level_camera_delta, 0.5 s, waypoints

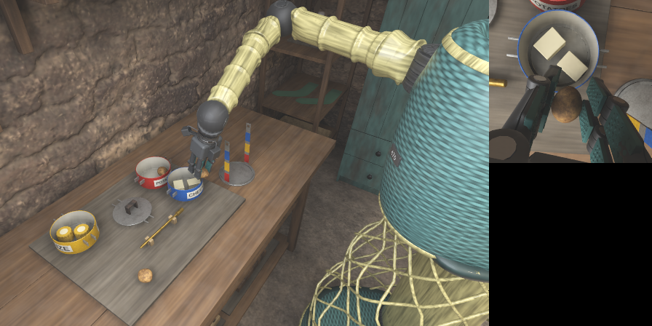R -117 696 821, -21 96 18, 67 1 74, 34. Base. Camera 824, 3 63 77, 100 -4 0

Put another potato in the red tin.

R355511549485498485496 B500500500
